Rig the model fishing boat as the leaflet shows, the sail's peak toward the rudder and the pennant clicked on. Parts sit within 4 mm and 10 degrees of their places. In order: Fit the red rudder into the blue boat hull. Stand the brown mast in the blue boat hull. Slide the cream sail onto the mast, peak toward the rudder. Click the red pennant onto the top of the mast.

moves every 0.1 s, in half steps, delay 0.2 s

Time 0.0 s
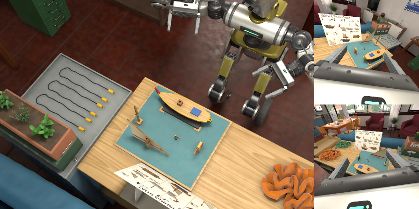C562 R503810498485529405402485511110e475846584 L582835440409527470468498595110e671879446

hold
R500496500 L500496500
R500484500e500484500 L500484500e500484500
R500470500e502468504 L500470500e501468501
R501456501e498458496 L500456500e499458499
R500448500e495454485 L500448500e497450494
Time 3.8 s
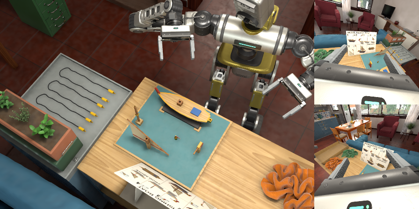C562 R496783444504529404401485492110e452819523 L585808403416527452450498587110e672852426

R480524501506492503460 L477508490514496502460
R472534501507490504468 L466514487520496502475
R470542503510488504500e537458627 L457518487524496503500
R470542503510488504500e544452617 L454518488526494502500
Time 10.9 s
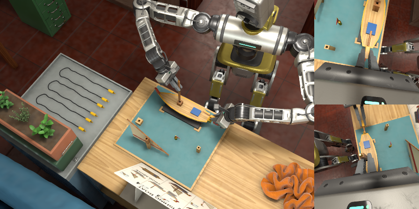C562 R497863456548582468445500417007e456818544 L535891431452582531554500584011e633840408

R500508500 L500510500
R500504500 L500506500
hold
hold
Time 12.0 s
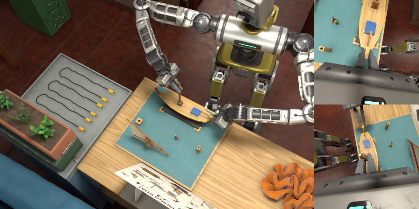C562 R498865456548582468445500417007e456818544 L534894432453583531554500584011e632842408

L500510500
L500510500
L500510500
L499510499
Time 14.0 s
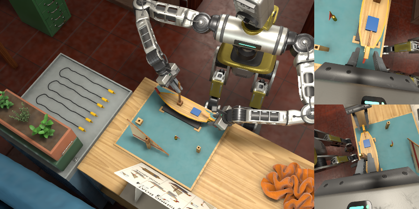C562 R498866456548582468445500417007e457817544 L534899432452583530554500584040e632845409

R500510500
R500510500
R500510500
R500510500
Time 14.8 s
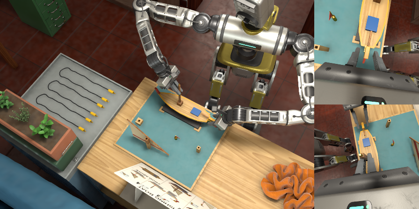C562 R498871456548582468445500417007e456818544 L534899432452583530554500584040e632845409

R500508500
hold
hold
R500502500500500500540
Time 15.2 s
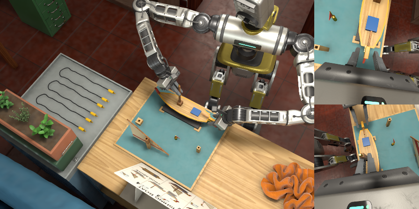C562 R498873456548582468445500417007e456818544 L534899432452583530554500584040e632845409

R500502500500498500540
R500502500500498500537
hold
hold
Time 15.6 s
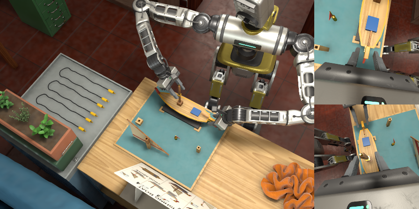C562 R498873456548582469446500416056e456818544 L534899432452583530554500584040e632845409

hold
hold
hold
R493488505 L501498499
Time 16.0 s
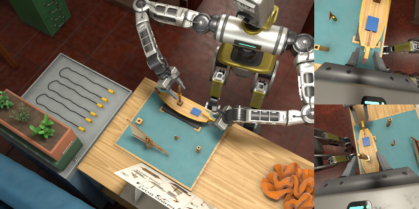C562 R498873456548582469446500416056e456818544 L534899432452583530554500584040e632845409

R485472510500502500500 L504496498
R474454517 L508490497
R464442518501508501500 L511482494
R455448502504528501500 L514476491
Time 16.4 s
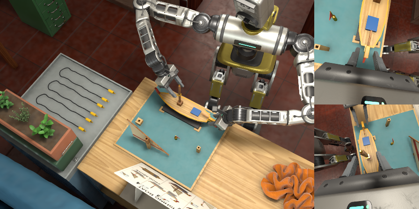C562 R494867459548582468445500417056e458815547 L535898432452583531554500584040e633844409

R453462481507550501500 L515472490
R453476468509560503500 L517466488
R456484465510562504500 L519462488
R456486465510564504500 L519458491501500501500
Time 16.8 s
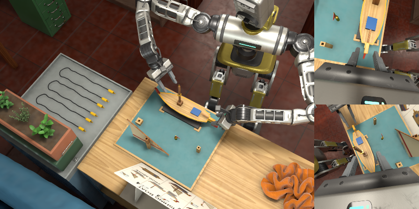C562 R485858457537584460425502434056e460812551 L538893430452582530554500584040e636842408

R455486466509564505500 L515454492502498504500
R456486468507564504500 L511452500503498506500
R458488469509566503500 L507450504505496507500
R462492467510566501500 L503448508506496508500
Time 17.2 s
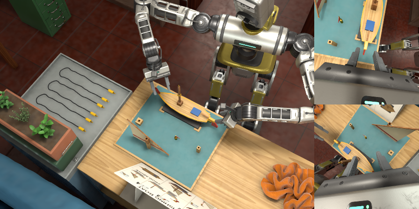C562 R474855448510588454402502482056e457816544 L542882428450581531553501585040e642837408

R467496464508564500500 L500448508505496510500
R472502463507564498500e487544420 L499450510506496511500
R477508460506564497500 L500450511507496510500
R484514458504564496500 L500448511507496510500
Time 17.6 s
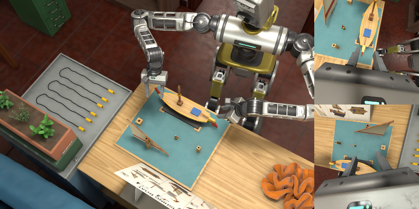C562 R468854442491591459403502525056e453825532 L543872430444577532551501586040e645835408

R488520457504566496500 L499450510506496511500
R491522456505566494500 L500450511506496511500
R493522458504564493500e513512422 L499448510506496511500
R493520458503564494500e512490432 L499450510505496510500e511484500
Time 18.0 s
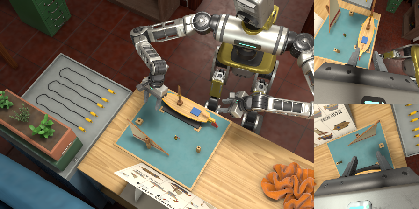C562 R464858431476593473432503573056e454835508 L543859432436569534547501588040e649832408

R493520458503564494500e513476436 L500452508505496510500e511482500
R494520456503564494500e515468437 L500458508506496508500
R496520458503562494500e518468440 L500464508505496507500
R496520458503562494500e522472441 L499472507503498506500
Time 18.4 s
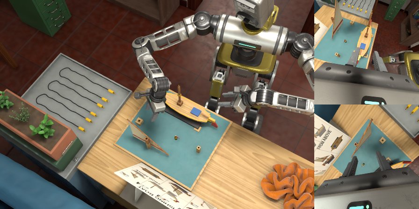C562 R462863422471595489475503597056e457831493 L543848434430563534544501590040e651829408

R494524459501564493500e527482438 L500476506503498506500
R493534458501564493500e532496442 L500480503
R489544459501560493500e535506445 L500484503503500503500
R487550467498548493500 L500488503503500503500
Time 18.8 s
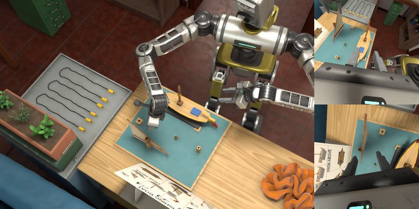C562 R461868412474596505523501597056e463827480 L543843436428560534543500590040e652827408

R489550476497534494500 L500492500
R491538486496522496500 L499494501500500503500
R493524490496514499500 L499494501
R495516493499508499500 L501494501
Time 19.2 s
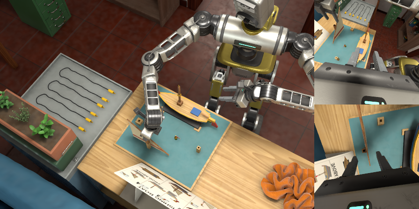C562 R459878407481598510550501587056e468830473 L543841436426558535543500590040e652827408

R498510496499504499500 L501496501500498500500
hold
hold
hold
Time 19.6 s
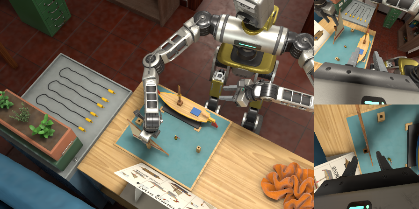C562 R458881406482598510554501584056e469831472 L543840436426558534542500591040e653827409

R497512500
R494528503
R493542505501502501500
R490550505
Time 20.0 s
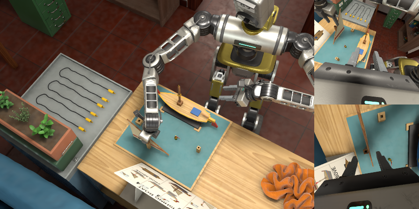C562 R458882406482598510554501584056e469831472 L543840436426558534542500591040e653827409

R492546503
R493538505
R494526503
R497516503
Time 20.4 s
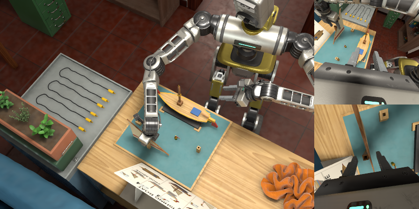C562 R456893407482598511554501584056e469836473 L543840436426558534542500591040e653827409

R499506501
hold
hold
R500500500500500500460
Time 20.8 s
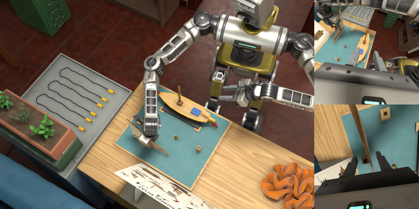C562 R455895407481598511554501584056e469837473 L543840436426558534542500591040e653827409

R500500500500500500460
R500500500500500500460
R500500500500500500477
hold
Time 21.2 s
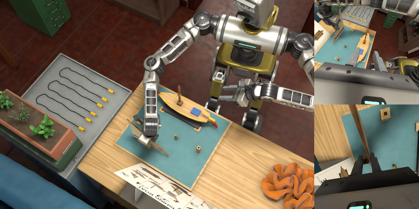C562 R455895407481598511554501584022e469837473 L543840436426558534542500591040e653827409

hold
R500486500
R500470500
R500456500 L500498500
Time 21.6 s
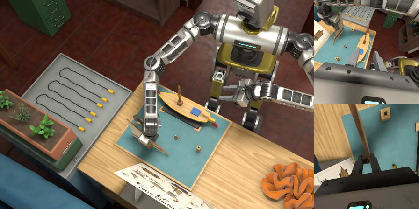C562 R455894407481598511554501584022e469837473 L543840436426558534542500591040e653827409

R500446500
R500430500
R501418501500494500500
R505422507501472501500
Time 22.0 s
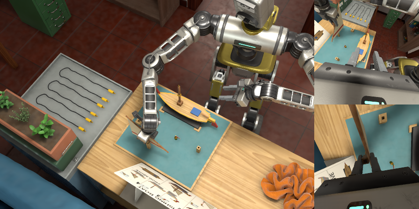C562 R455882407481598511554501584022e468832473 L543840436426558534542500591040e653827408

R509436514500450503500
R512454517500438503500
R513470518501434501500
R515476516501434501500
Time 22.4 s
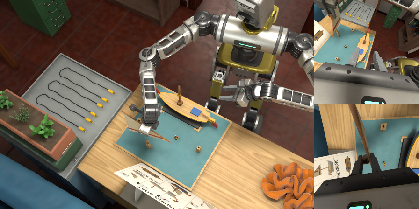C562 R457868410477597504524502597022e464826479 L543840436426558534542500591040e653827408

R513476515499436501500
R513474518499436501500
R513474518501436501500
R515474516501436501500
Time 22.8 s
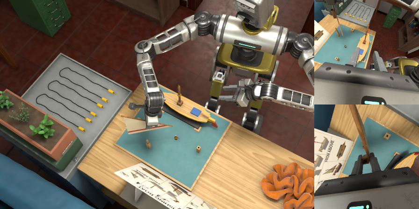C562 R460863413477597493480502598022e460825485 L543840436426558534542500591040e653827408

R518476516500434503500
R516476518499434501500
R518476519500434500500
R519478520500434500500
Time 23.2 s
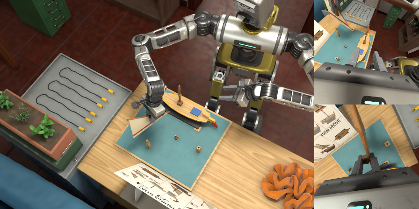C562 R464857417482597481431501572022e456823495 L543840436426558534542500591040e653827408

R522480523501436501500
R524482525501436501500
R525482526500434500500
R524484527500434500500
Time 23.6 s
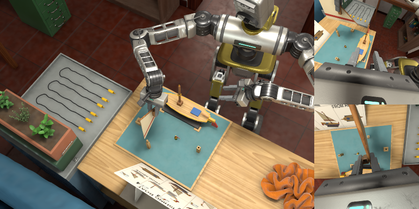C562 R468852422492597475405500530022e454822502 L543840436426558534542500591040e653827408

R525484529500434500500
R527486527500434500500
R525484529500434500500
R525484532501436499500e496494516
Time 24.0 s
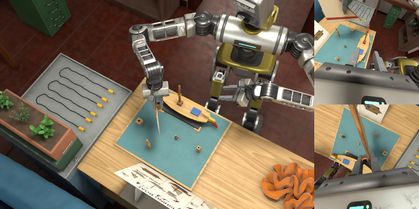C562 R474849429505596474402500480022e453822508 L543840436426558534542500591040e653827408

R525484532501436499500e498492511
R525484532500434500500e500496506
R528486537500436500500e502498507
R539492555500448500500e498498526
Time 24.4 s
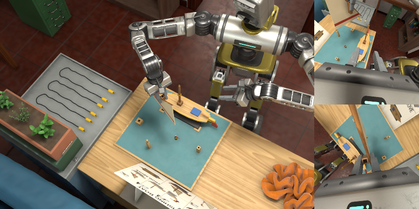C562 R480845436517596480424500435022e452821510 L543840436426558534542500591040e653827409

R548498569500464500500e497496544
R544504568500482500500
R535508554
R525510537501500499500
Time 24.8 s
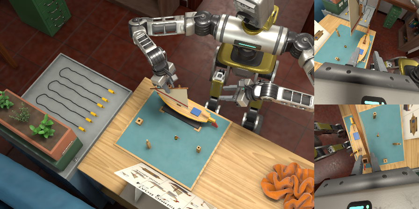C562 R489844449522597485445500416022e452820518 L543840436426558534542500591040e653827409

R516508523
R509504514
R505502507
R503502503
